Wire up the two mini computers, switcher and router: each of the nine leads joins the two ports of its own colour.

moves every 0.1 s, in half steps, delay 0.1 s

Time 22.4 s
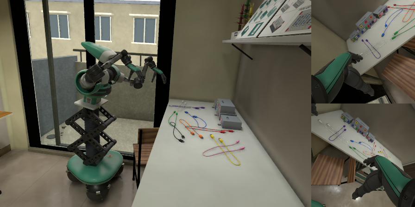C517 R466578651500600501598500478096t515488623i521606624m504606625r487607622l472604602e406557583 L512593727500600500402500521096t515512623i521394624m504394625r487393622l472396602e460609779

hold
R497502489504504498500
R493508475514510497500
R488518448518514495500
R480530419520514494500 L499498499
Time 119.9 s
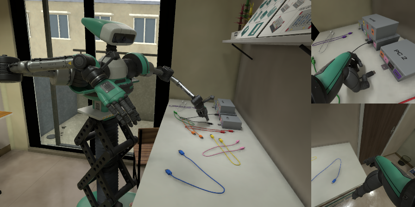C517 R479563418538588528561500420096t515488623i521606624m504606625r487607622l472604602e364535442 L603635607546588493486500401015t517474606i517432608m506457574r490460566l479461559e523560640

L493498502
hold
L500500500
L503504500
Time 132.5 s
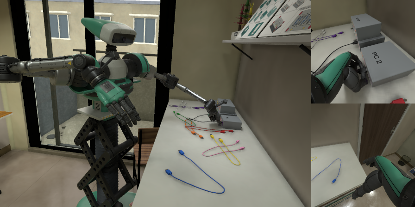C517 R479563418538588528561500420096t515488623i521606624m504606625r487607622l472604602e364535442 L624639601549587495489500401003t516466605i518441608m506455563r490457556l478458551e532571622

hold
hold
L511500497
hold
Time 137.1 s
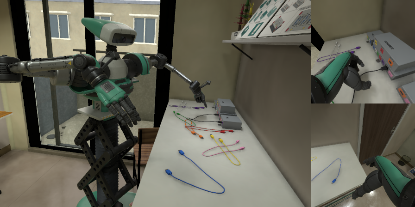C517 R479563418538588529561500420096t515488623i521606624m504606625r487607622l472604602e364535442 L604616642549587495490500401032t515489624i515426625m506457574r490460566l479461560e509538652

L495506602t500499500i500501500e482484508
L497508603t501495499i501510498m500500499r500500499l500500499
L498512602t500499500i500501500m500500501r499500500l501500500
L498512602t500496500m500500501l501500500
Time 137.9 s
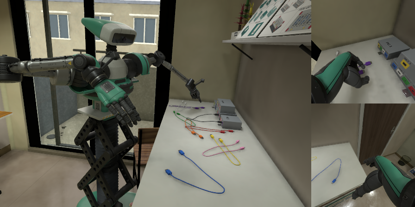C517 R479563418538588529561500420096t515488623i521606624m504606625r487607622l472604602e364535442 L603621687549587494490499401011t516473623i516437624m506457574r490460565l479461559e506535654

L515538563i499491502
L518538539
L512524517
L504508504
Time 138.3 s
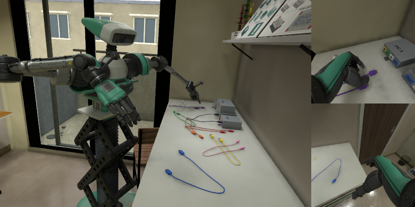C517 R479563418538588528561500420096t515488623i521606624m504606625r487607622l472604602e364535442 L606629702550587495490500400017t515476624i515430625m506457575r491460566l479461560e512545651

L500500500
hold
hold
hold
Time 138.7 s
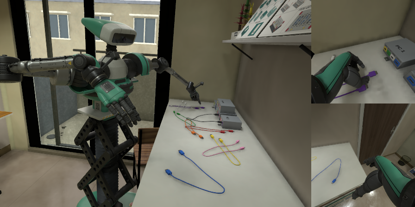C517 R479563418538588528561500420096t515488623i521606624m504606625r487607622l472604602e364535442 L607630702550587496491500400018t515476624i515430625m506457575r491460566l479461560e513547651

L510518498
L521534498
L523538499500502500500
L520532499
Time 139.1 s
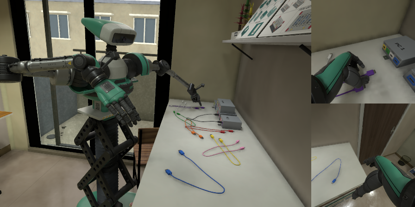C517 R479563418538588528561500420096t515488623i521606624m504606625r487607622l472604602e364535442 L609634702550587495490500400018t515476624i515430625m506457575r491460566l479461560e515551649

L516526501500502500500
L511520500
L508514500
L506508500500500500500
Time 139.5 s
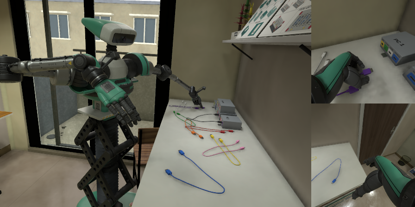C517 R479563418538588528561500420096t515488623i521606624m504606625r487607622l472604602e364535442 L613640702550587494489500401017t515476624i515430625m506457575r491460566l479461560e519559644

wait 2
L501506499
hold
Lt500498500i500501500
L501504499t500495500i500504500
L501502499
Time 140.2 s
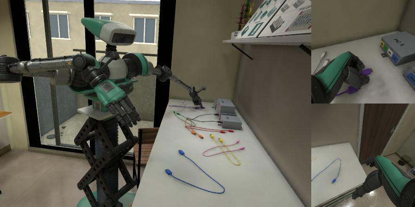C517 R479563418538588529561500420096t515488623i521606624m504606625r487607622l472604602e364535442 L613640702550587495489500401017t515476624i515431625m506457575r491460566l479461560e520561643

Li500504500
Lt499497500i500505500
Lt499497500
Lt500497500i500505500
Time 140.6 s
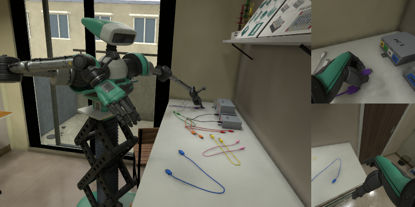C517 R479563418538588528561500420096t515488623i521606624m504606625r487607622l472604602e364535442 L613640702550587495489500401011t515471624i515434626m506457574r491460566l479461560e520561643

Lt500499500
L501502499t500494499i501507498m500500498r499500499l500500499
Lt501490497i502511496m500500497r500500497l501500497
Lt501489497i502511497m500500497r500500497
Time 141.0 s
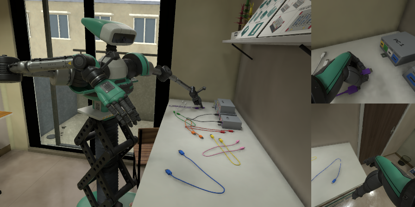C517 R479563418538588528561500420096t515488623i521606624m504606625r487607622l472604602e364535442 L613640702550587495489500401006t515469624i516438626m506457574r490460565l479461560e520561643

L500494500i501510497m500500497r500500497l501500497
L499484499t500491498i500508498m500500497r500500497l501500497
L489462498t500495499i500505499m500500497r500500497
L477444490t500496499i500503499m500500497r500499497l500499498
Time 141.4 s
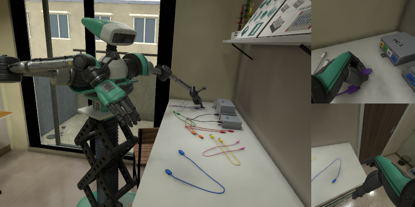C517 R479563418538588528561500420096t515488623i521606624m504606625r487607622l472604602e364535442 L613638702550587494489500401005t515468624i515439625m507457570r490460561l479461556e519559644

L479426472i501504499m500500497
L488420451m500499498
L503426432499500499500t501494498i501506498r499499500l500499500
L515438422t501493498i501507498r499499499l500499499
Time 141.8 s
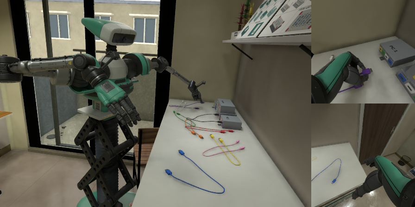C517 R479563418538588528561500420096t515488623i521606624m504606625r487607622l472604602e364535442 L609624696550587495489500401006t515468624i516438626m507456566r491459559l479460554e511543652

L525454411t501492498i501508498m500500499
L529468407t501489497i501511497m500500498r500499498l500499498
L529488404499502499500m500500498
L526508404m500500498
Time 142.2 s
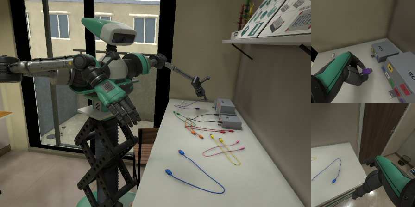C517 R479563418538588528561500420096t515488623i521606624m504606625r487607622l472604602e364535442 L614614678550586495490500401006t515468624i516439626m507456565r490458558l478459552e509539653

L523532410t501492498i501508497r500499499
L521552419500500497500t501496499i501504499r500499500
L523568434m500500502r500500502l500501501
L524574451m500500503r500501503l501501502
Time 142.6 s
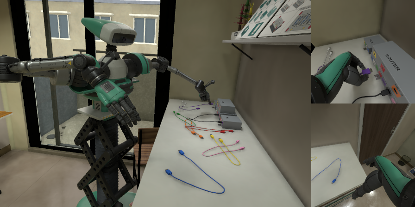C517 R479563418538588528561500420096t515488623i521606624m504606625r487607622l472604602e364535442 L619620658551586494489500401006t515468624i515439625m507455563r490457556l478458551e514546649

L522564471m500500503l501501502
L519546485m500500502l501501502
L511524494i500506498l500500501
Li500505498
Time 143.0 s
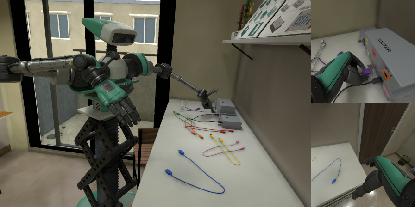C517 R479563418538588528561500420096t515488623i521606624m504606625r487607622l472604602e364535442 L624633651552585494489500401006t515468624i516438626m507456567r490458559l479460554e521556643

Li500505499
hold
L500500500
L507498501500506500500
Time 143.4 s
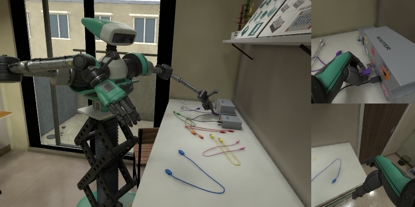C517 R479563418538588528561500420096t515488623i521606624m504606625r487607622l472604602e364535442 L624634651552585494489500401006t515468624i515438626m507456567r490458560l478459554e521557643

L514496499500510500500
L513496501500508500500m500500501
L508498500r500500501
L507500498
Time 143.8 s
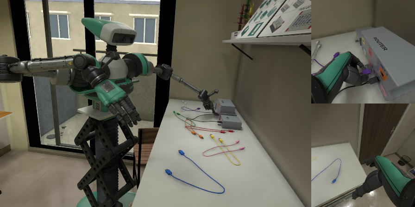C517 R479563418538588528561500420096t515488623i521606624m504606625r487607622l472604602e364535442 L626634651551585491484500401006t515468624i515438626m507456567r490458560l478459554e522558642

L507500498
L506498500
L506498500
L504500498
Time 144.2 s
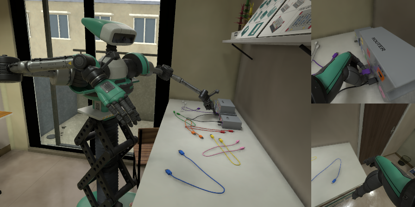C517 R479563418538588528561500420096t515488623i521606624m504606625r487607622l472604602e364535442 L627634650551585491484500401006t515468624i515438626m507456568r490458560l478459554e522558641

hold
hold
L501498496
Li501506498
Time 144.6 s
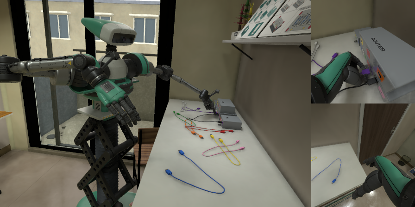C517 R479563418538588528561500420096t515488623i521606624m504606625r487607622l472604602e364535442 L628634650551585491484500401006t515468624i515438626m507456568r490458560l478459554e522559641

L501496499t502495499r500500499
L501496501m500500499
L501496499t501492498i501508497r500500498l500500499
L500496494t502493499i501507498m500500498
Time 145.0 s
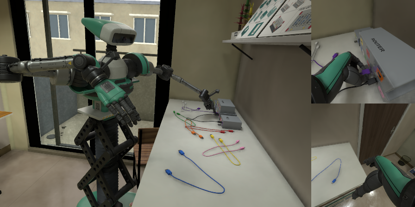C517 R479563418538588528561500420096t515488623i521606624m504606625r487607622l472604602e364535442 L628633650551585491484500401006t515468624i515439625m507456568r490458560l478459554e522558641

L501498499t501495499i500504499
L502502504i501505499m499500500
L501506501504500498500i501506499
L501508496508500497500t502496499i501505499
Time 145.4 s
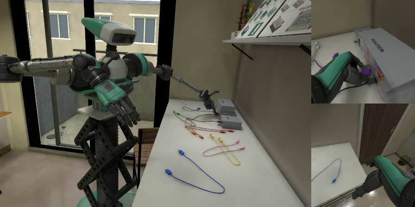C517 R479563418538588528561500420096t515488623i521606624m504606625r487607622l472604602e364535442 L628633650551585491484500401006t515468624i515438625m507456566r490458559l478459553e522558641

L503506500497500500500r500500501l501500501
L505506507485500502500
L504500504490500502500i501506498
L501498496503500500500t502495499
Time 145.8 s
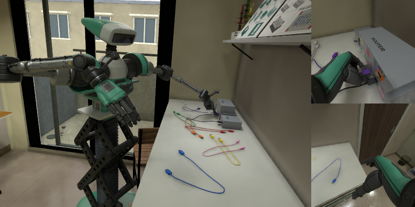C517 R479563418538588529561500420096t515488623i521606624m504606625r487607622l472604602e364535442 L628634651552585489484497401006t515468624i516438626m506456566r490458559l479460554e522559641

L503498494507500498500t502494499
Lt502492498i501508498r500500499l500500499
L503500500t502491497i501509497m500500498r499499498l500499498
Lm500500497r499499497
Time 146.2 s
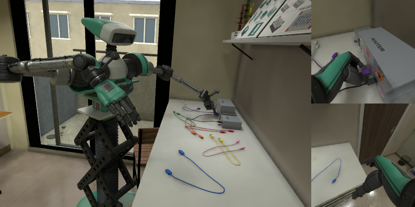C517 R479563418538588528561500420096t515488623i521606624m504606625r487607622l472604602e364535442 L628634650552585491484500401006t515468624i516439625m506456567r490458559l479459554e522559641

Lt502492498l500499498
Lt503490497i502510497
L501500499501500501500t503484495i502516495
L503500500508500500500t504475490i504524490
